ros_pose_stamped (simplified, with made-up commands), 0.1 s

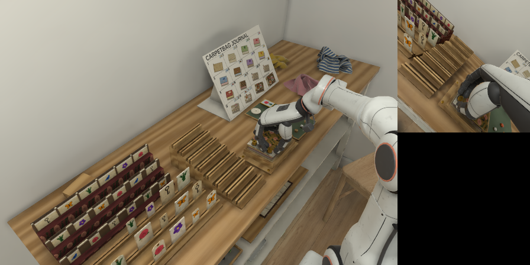R 444 -272 887, 0 -1 -100, 98 18 0, 21, tips 21 45 177, 34 88 178, 9 88 178, -14 58 94, -30 56 84. Base. Camera 92 474 1634, 52 -56 -65, -75 -66 -3
pose: {position: {x: 0.4438, y: -0.2716, z: 0.8871}, orientation: {x: 0.641, y: 0.768, z: -0.005, w: 0.003}}
gripper: {position: 0.0211}
thumb: {thumb_x: 0.0213, thumb_y: 0.0454, thumb_z: 0.1768}
index: {index_x: 0.0336, index_y: 0.0879, index_z: 0.1779}
middle: {middle_x: 0.0090, middle_y: 0.0878, middle_z: 0.1780}
ring: {ring_x: -0.0139, ring_y: 0.0576, ring_z: 0.0939}
little: {little_x: -0.0299, little_y: 0.0556, little_z: 0.0844}
base: {forward: 0.0000, left: 0.0000, turn_left: 0.000}

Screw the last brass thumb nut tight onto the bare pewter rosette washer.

pose: {position: {x: 0.4446, y: -0.2723, z: 0.8872}, orientation: {x: 0.497, y: 0.868, z: 0.001, w: 0.000}}
gripper: {position: 0.0213}
thumb: {thumb_x: 0.0214, thumb_y: 0.0447, thumb_z: 0.1765}
index: {index_x: 0.0337, index_y: 0.0887, index_z: 0.1779}
middle: {middle_x: 0.0090, middle_y: 0.0877, middle_z: 0.1779}
ring: {ring_x: -0.0139, ring_y: 0.0575, ring_z: 0.0934}
little: {little_x: -0.0295, little_y: 0.0556, little_z: 0.0845}
base: {forward: 0.0001, left: 0.0000, turn_left: 0.000}
